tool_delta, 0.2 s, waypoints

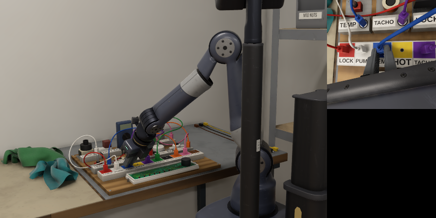R -141 493 1328, -42 80 43, 72 0 70, 13. Base. Camera 547, -1 22 98, 100 3 0

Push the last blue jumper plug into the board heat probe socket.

R494500508500498500487 B500500500
